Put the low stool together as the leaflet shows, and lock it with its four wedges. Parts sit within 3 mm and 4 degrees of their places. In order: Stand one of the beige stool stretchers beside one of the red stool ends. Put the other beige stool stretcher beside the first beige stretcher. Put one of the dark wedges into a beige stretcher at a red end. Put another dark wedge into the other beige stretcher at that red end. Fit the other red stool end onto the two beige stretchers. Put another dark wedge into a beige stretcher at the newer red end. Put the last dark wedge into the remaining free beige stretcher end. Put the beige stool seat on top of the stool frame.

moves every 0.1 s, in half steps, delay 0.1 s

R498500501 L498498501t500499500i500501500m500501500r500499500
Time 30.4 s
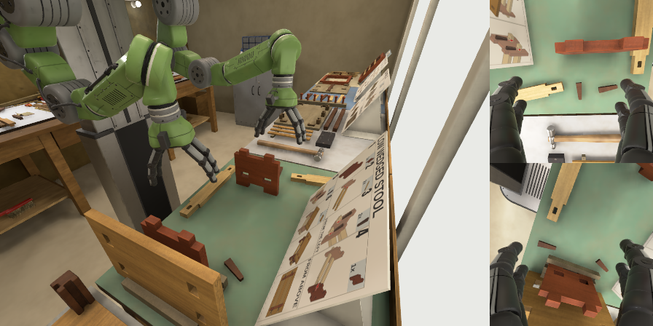C532 R460575359505600505600495495126t518426647i518574647m482574647r482426647e390535388 L525575412498599486416506554126t518574647i518426647m482426647r482574647e463532460

Rt500506500i500494500m500494500r500506500 L501502502500504500500t500494500i500506500m500506500r500494500
R498498501t500512500i500489500m500489500r500511500 L504510502501512497500t500489500i500512500m500512500r500488500
Rt500511500i500489500m500489500r500511500 L508518502502520496500t500489500i500511500m500511500r500489500
Rt500509499i500490499m500490499r500510499 L513522501504528495500t500491500i500511500m500511500r500489500
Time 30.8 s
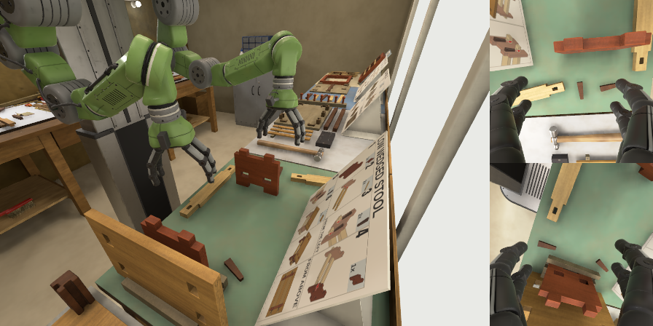C532 R459575359505600505600495495110t518437647i518563647m482563647r482437647e390535388 L526577412498599487421506561110t518563647i518437647m482437647r482563647e463533460

Rt500506500i500489500m500489500r500511500 L516526502503534493500t500494500i500511500m500511500r500489500
Rt500505500i500489500m500489500r500511500 L515528504503534493500t500495500i500511500m500511500r500489500
Rt500505500i500488500m500488500r500512500 L515526504503534493500t500495500i500511500m500511500r500489500
Rt500507500i500489500m500489500r500511500 L514526503503536493500t500493500i500511500m500511500r500489500
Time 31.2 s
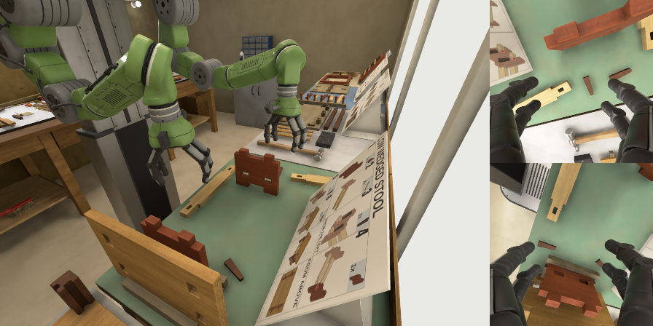C532 R460575359505600505600495495089t518445647i518550647m482550647r482450647e390535388 L529583413499599490439507579089t518555647i518450647m482450647r482550647e465534459

Rt500508500i500489500m500489500r500511500 L514526503504536492500t500492500i500511500m500511500r500489500
Rt500508500i500495500m500495500r500505500 L514528503504536492500t500491500i500511500m500511500r500489500
Rt500509500i500496500m500496500r500504500 L514526503503536493500t500491500i500512500m500512500r500488500
Rt500504500i500499500m500499500r500501500 L514526503503534493500t500491500i500505500m500505500r500495500
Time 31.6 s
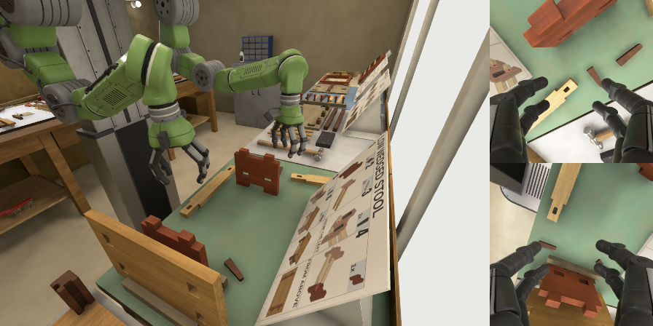C532 R459575359505600505600495495071t518454647i518541647m482541647r482459647e390535388 L533588413501600493460507591068t518546647i518462647m482462647r482538647e467535458

Rt500506500i500484498m500484498r500516498 L515526504504534492500t500492500i500505500m500505500r500495500
Rt500502500i500499500m500499500r500501500 L515526504504536492500t500490500
Rt500507499i500494499m500494499r500506499 L514528503503536493500t500492499i500515497m500515497r500485497
Rt500501500i500507501m500507501r500493501 L514528503503536493500t500498500i500501500m500501500r500499500
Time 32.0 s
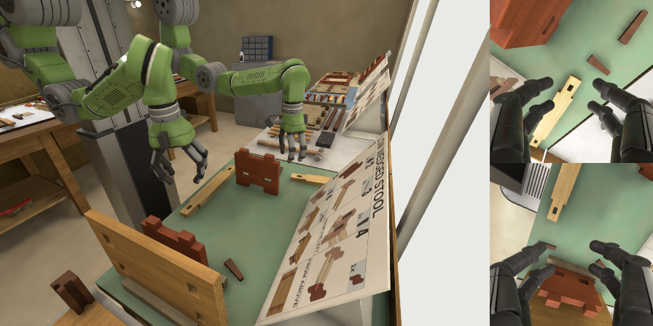C532 R460575359505600505600495495058t518460647i518534646m482534646r482466646e390535388 L536594414504600495486505599049t518534647i518469647m482469647r482531647e468536457

Ri500505500m500505500r500495500 L514526503503534493500t500495499i500503499m500503499r500497499e505502497
L514528503503534493500t500499500i500494501m500494501r500506501e503500498
L516526502503534493500
L515526504504532492500
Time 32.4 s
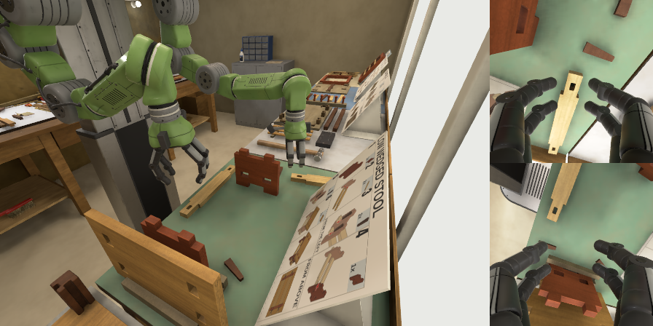C532 R460575359505600505600495495062t518461647i518539646m482539646r482461646e390535388 L540601414507600496515503599044t518530646i518470646m482470646r482530646e470537456

L512522504503526493500
L507514503501520494500
L504508502501512497500
hold
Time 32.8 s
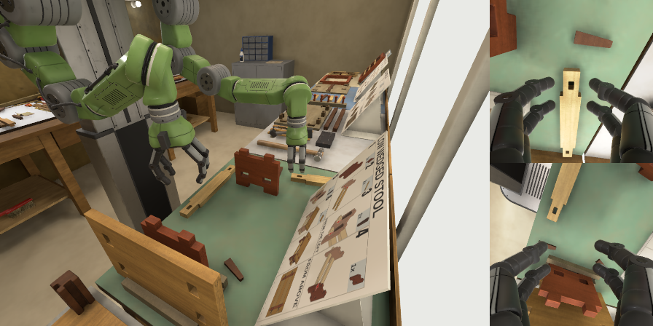C532 R460575359505600505600495495062t518461647i518539646m482539646r482461646e390535388 L542605414510599496530501596046t518531646i518469647m482469647r482531647e470538456

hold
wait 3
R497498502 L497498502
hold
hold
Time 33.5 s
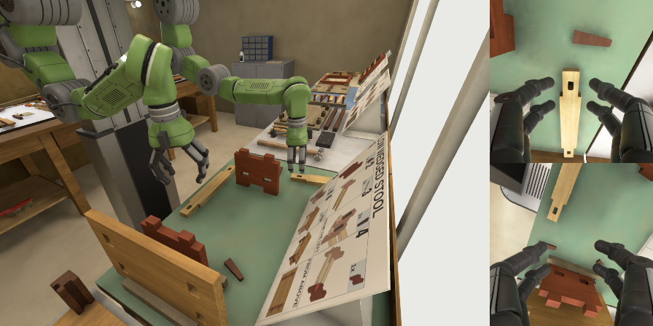C532 R459575359505600505600495495062t518461647i518539646m482539646r482461646e390535388 L542605415510599496530500595046t518531646i518469647m482469647r482531647e470538456

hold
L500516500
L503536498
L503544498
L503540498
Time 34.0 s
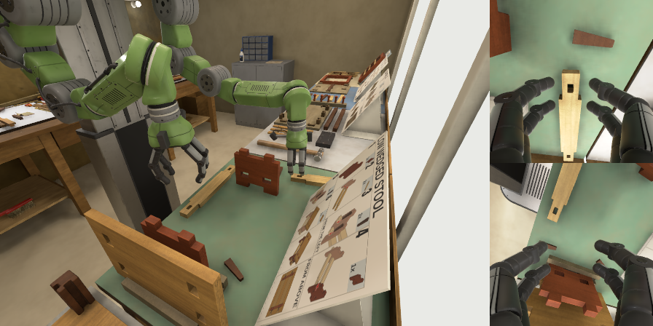C532 R459575359505600505600495495062t518461647i518539646m482539646r482461646e390535388 L543610414509599497530500595046t518531646i518469647m482469647r482531647e471540455

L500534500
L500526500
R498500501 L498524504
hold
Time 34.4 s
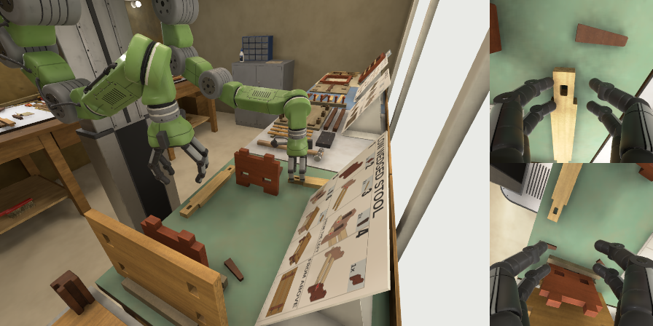C532 R459574360506600505600495495062t518461647i518539646m482539646r482461646e390535388 L543615413511599495531501595046t518531646i518468647m482471644r482531647e472541455

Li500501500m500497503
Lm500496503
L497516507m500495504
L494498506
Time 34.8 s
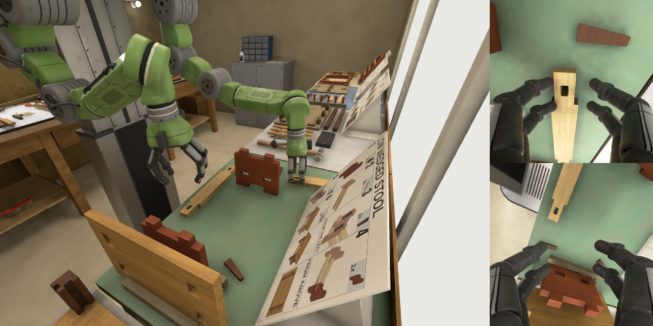C532 R459575359506600505600495495062t518461647i518539646m482539646r482461646e390535388 L543615413511599494531502595046t518531646i518468647m482471644r482531647e471541456

L489478502507500503500m500494504
L484468494504504502500
L479468487503506501500m500501500
L480480492m500503499
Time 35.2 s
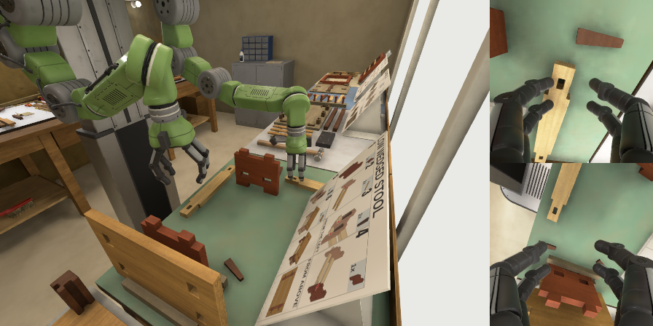C532 R460575359505600505600495495062t518461647i518539646m482539646r482461646e390535388 L541611413510599496532501595046t518531646i518469647m482466648r482531647e469540456

hold
Lm500502499
hold
hold
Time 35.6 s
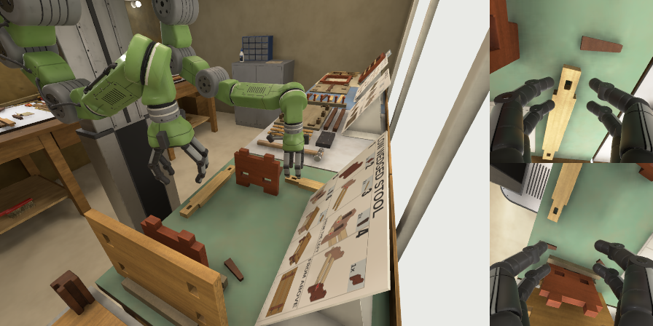C532 R459575359505600505600495495062t518461647i518539646m482539646r482461646e390535388 L539609412510599497533500594046t518531646i518469647m482468647r482531647e469540456

hold
L496498501499506498500
L493498500499514498500
L491498501500522500500
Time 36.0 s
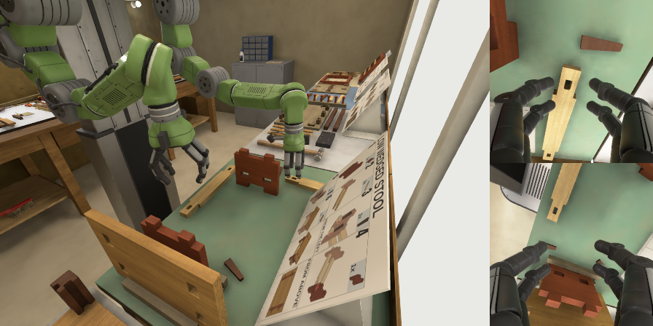C532 R459575359505600505600495495062t518461647i518539646m482539646r482461646e390535388 L539609412510599496536500593046t518531646i518469647m482469647r482531647e468540456

L489500502500528500500
L491500501500524500500
L493500500500516500500
hold
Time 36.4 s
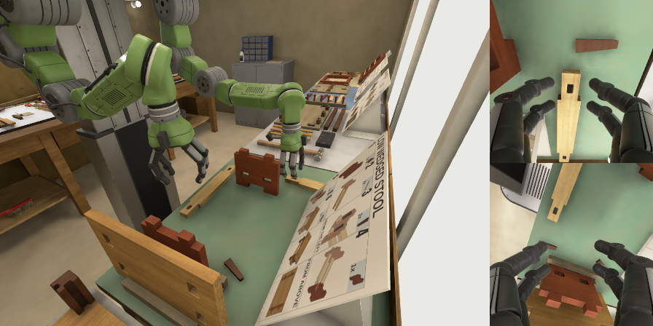C532 R459575359505600505600495495062t518461647i518539646m482539646r482461646e390535388 L538609412509599494551500586046t518531646i518469647m482469647r482531647e467540457

hold
hold
L500512500
L502524499
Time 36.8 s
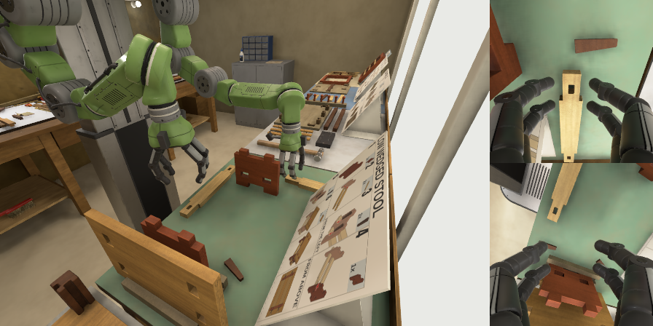C532 R459575359505600505600495495062t518461647i518539646m482539646r482461646e390535388 L538609411509599494553500585046t518531646i518469647m482469647r482531647e467540457

L502528499e507502496
L503526501500502500500e505502497
L500524500e505504497
L500520500
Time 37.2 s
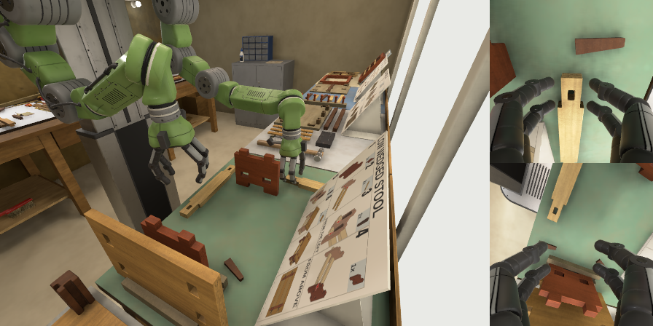C532 R459575359505600505600495495062t518461647i518539646m482539646r482461646e390535388 L538615411509599494554500584046t518531646i518469647m482469647r482531647e469541456

L500510500
L498502501
hold
hold
Lt500498500i500503500m500503500r500497500
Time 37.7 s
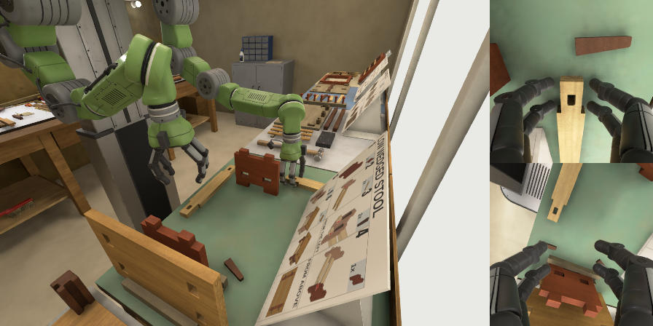C532 R459575359505600505600495495062t518461647i518539646m482539646r482461646e390535388 L538617411509599494554500584045t518531646i518469646m482469647r482531647e469541456

Lt500495500i500505500m500505500r500495500
Lm500506500r500495500
Lt500495500i500505500m500506500r500495500
Lt500495500i500505500m500506500r500495500
Lt500495500i500505500m500506500r500495500
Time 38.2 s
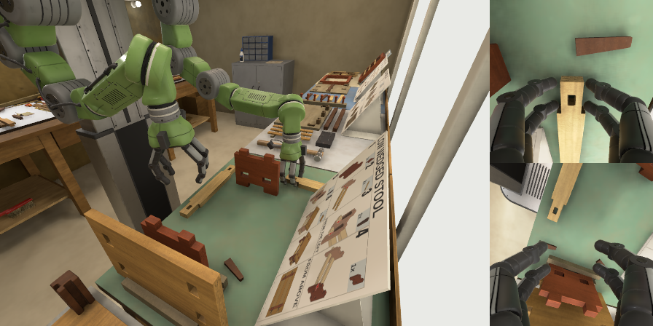C532 R459575359505600505600495495062t518461647i518539646m482539646r482461646e390535388 L538617411509599494554500584035t518525646i518474646m482476647r482525647e469541456

Lt500495500i500505500m500506500r500495500
Lt500500501i500505500m500501500r500495500
Lt500501500i500505500r500500499
Lt500493498i500509498m500512496r500490497
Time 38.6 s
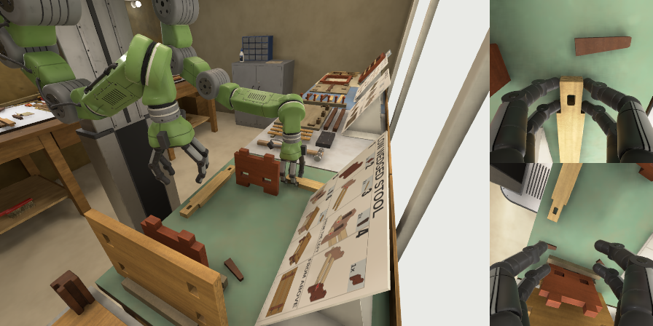C532 R459575359505600505600495495062t518461647i518539646m482539646r482461646e390535388 L538617411509599494554500584027t518522647i518479647m482479647r482522647e469541456

Lt500480492i500526489m500530487r500472488
Lt500469484i500540477m500543475r500458476
L499498503t500467482i500543473m500546471r500455472
L499478503t500468483
L499454503499500498500t500469483m500546471r500457473
L502428513499504496500
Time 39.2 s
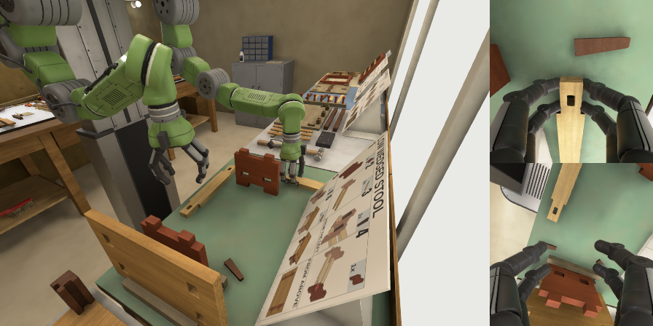C532 R459575359505600505600495495062t518461647i518539646m482539646r482461646e390535388 L538615411509599494554500584023t518519646i518480646m482480647r482519646e468540456

L505410526500510493500
R497496502497492499500 L507400536501514487500
R496496505497484499500e500510500 L507400543502518484500
R497494507496474498500 L508400548502520484500
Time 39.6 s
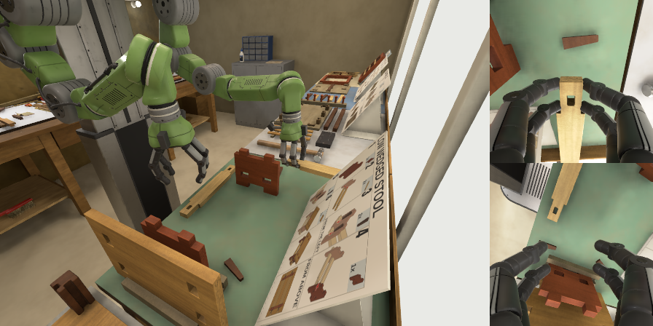C532 R459574360505600504600495499062t518461647i518539646m482539646r482461646e389535388 L540596417515599493560496580023t518519645i518480646m482480647r482519646e463536461

R498492508494468499500e497506499 L509400547503518486500e482484519
R497490509493464500500e497508499 L511400545503518486500e488500515
R497492509492462498500 L508402545504520485500
R498492508493462497500 L504398543503522483500
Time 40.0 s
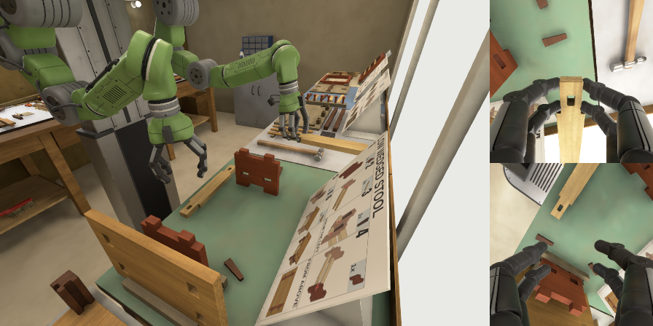C532 R459573361505600501597494523062t518461647i518539646m482539646r482461646e388537388 L542576427524597492570488571023t518519645i518480646m482480647r482519646e459534465

R496490508494462499500 L496396534502524484500
R496490508493464500500e496502501 L478404510500528486500
R496492508492464498500 L460416483499532488500
R497492507493464497500 L445446453499530491500
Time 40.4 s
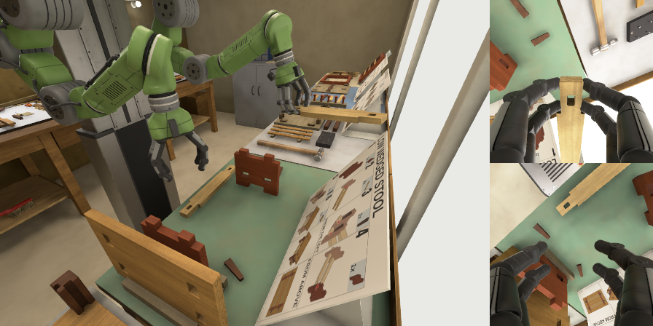C532 R459571363506600499588495546062t518461647i518539646m482539646r482461646e387536389 L541557432532594488579480558023t518519645i518480646m482480647r482519646e456530467

R499492506494462499500e496500501 L436474430498528497500
R500492507494462499500 L433494417497526499500
R500492507493464500500 L433504415497524502500
R497492507493464500500 L433510415495522503500
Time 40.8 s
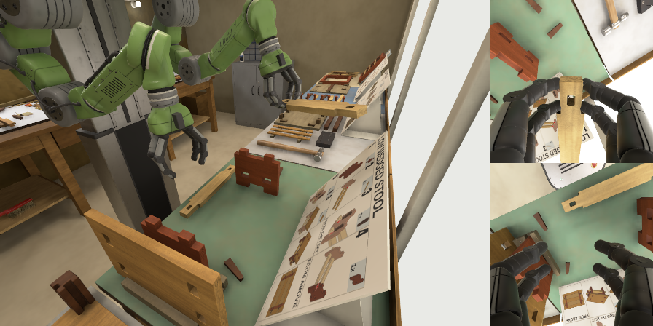C532 R459570364509600496572497569062t518461647i518539646m482539646r482461646e386537389 L528550419533593481588477541023t518519645i518480646m482480647r482519646e452531466

R499490506494462499500 L435512416495520503500
R499490506494462499500 L433512417495522503500
R500492507492464498500 L433512415495522503500
R502492506492464498500 L437512412495522503500
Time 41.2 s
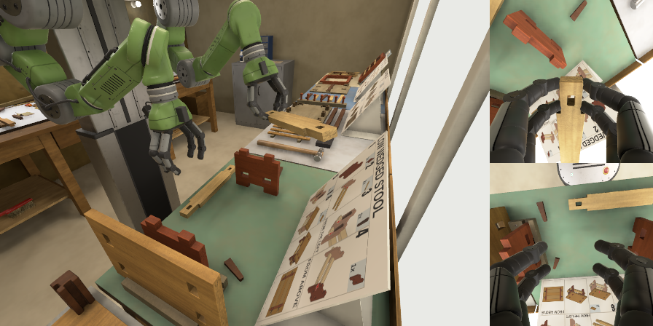C532 R459568365511599493547501588062t518461647i518539646m482539646r482461646e383535389 L513554398526593475595480526023t518519645i518480646m482480647r482519646e451533463

R501490504494462499500 L442518413497524502500
R501490504494462499500 L456528412497526499500
R501492504493464500500e496496501 L476540413498528497500e520542451
R503492505493464500500 L511554426498528494500
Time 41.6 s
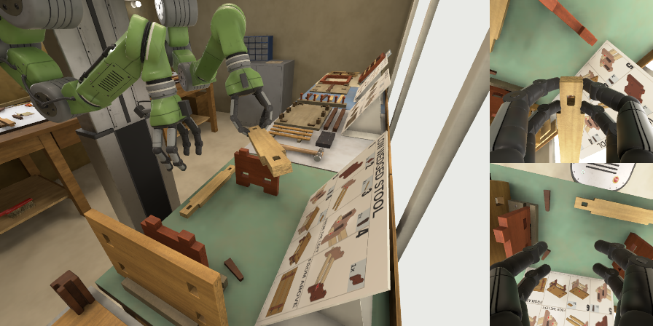C532 R459566366513599492524505597062t518461647i518539646m482539646r482461646e382534389 L503558382521593471598481511023t518519645i518480646m482480647r482519646e452535457

R505490504494464499500 L546562446498526489500
R505490504494462499500 L569568471501524487500
R503490505493462500500 L574564492502524484500
R503490505493462500500 L553552518503528486500
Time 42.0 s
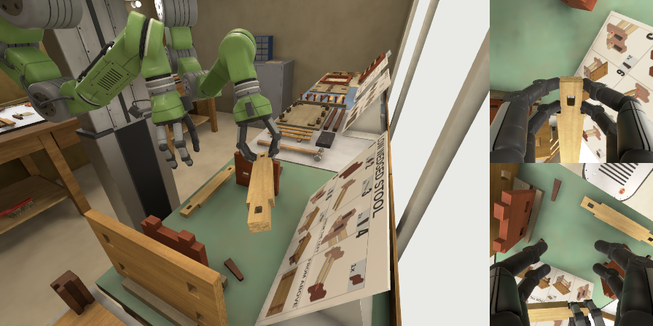C532 R461564366516598491493510599062t518461647i518539646m482539646r482461646e382534389 L512573369522593469596474489023t518519645i518480646m482480647r482519646e459542449

R505490504493464500500 L519536540507530488500
R504490502493464500500 L477512559510530493500
R502490503493462500500 L442490568511528498500
R504490502493462500500 L423476568508524502500
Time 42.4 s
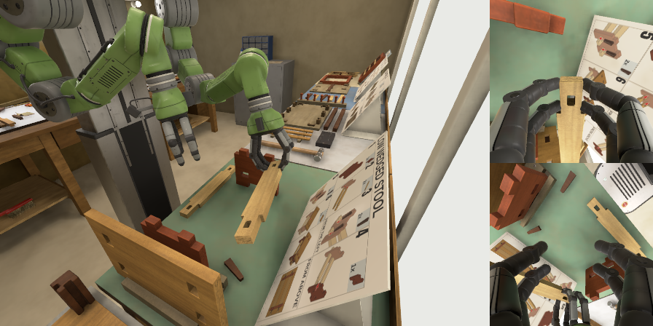C532 R462563366518598491470515594062t518461647i518539646m482539646r482461646e382533389 L515579376521593470590469470023t518519645i518480646m482480647r482519646e457544454

R506490501493464500500 L418472564509522503500
R507490500494464502500 L420472560511520505500
R507492500494464502500 L427474553509518506500
R508492502493462500500 L443480540506512506500
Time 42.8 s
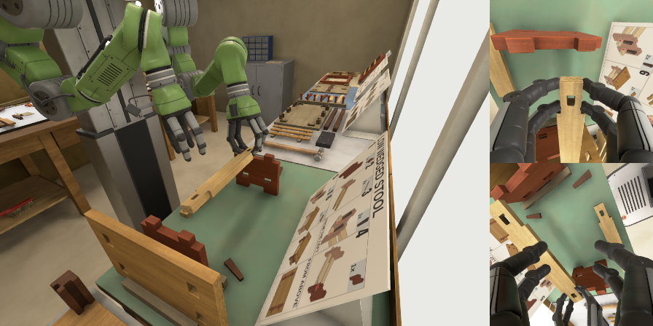C532 R463560366520598491442519579062t518461647i518539646m482539646r482461646e384532388 L496573391515595473583473452023t518519645i518480646m482480647r482519646e446542468

R508494502493462500500 L461486528505508504500
R508502502494464499500 L478492514
R511512498494468499500
R512530497496478501500 L498498501501500502500
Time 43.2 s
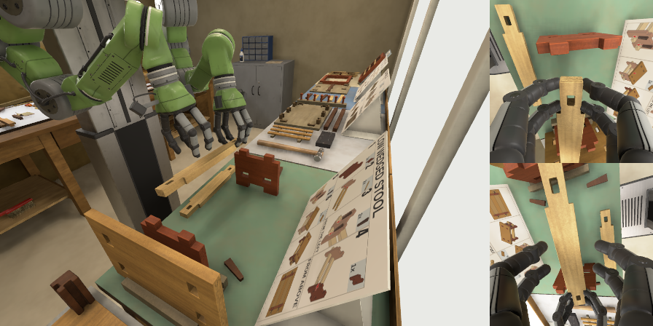C532 R466560367523597493423522560062t518461647i518539646m482539646r482461646e384533388 L489571396512596476581476447023t518519645i518480646m482480647r482519646e444541471

R512544497497490499500
R511546498499496498500
R509538499 L498500501498500501500
R504522499
